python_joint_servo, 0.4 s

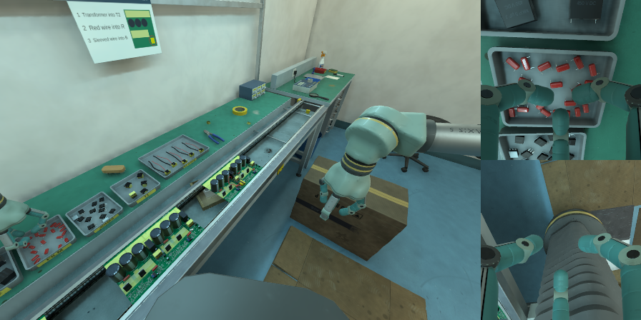R joints 108 43 -106 118 -108 96 21, 421 -163 280, 0 0 -100, -93 -38 0, 45, tips 0 -31 147, 26 15 146, -26 15 146. L joints 56 93 -77 77 -112 85 55, 286 724 124, -2 4 -100, -9 100 4, 21, tips 0 21 132, 15 -8 132, -15 -8 132. Torso joints 366. Base. Head 8 40. Camera 98 48 686, 76 9 -64, 14 -99 3
right.servo_j([1.889, 0.759, -1.845, 2.063, -1.890, 1.675, 0.365])
right.gripper.move(0.045)
right.move_thumb(0.000, -0.031, 0.147)
right.move_index(0.026, 0.015, 0.146)
right.move_middle(-0.026, 0.015, 0.146)
left.servo_j([0.985, 1.621, -1.338, 1.341, -1.957, 1.477, 0.960])
left.gripper.move(0.021)
left.move_thumb(0.000, 0.021, 0.132)
left.move_index(0.015, -0.008, 0.132)
left.move_middle(-0.015, -0.008, 0.132)
torso.move(0.366)
base.move(0.000, 0.000, 0.000)
head.move(0.141, 0.697)

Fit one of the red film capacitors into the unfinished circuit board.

right.move_thumb(0.000, -0.030, 0.147)
left.servo_j([0.978, 1.613, -1.339, 1.339, -1.912, 1.455, 1.076])
left.move_thumb(0.000, 0.019, 0.133)
left.move_index(0.016, -0.009, 0.133)
left.move_middle(-0.016, -0.009, 0.132)
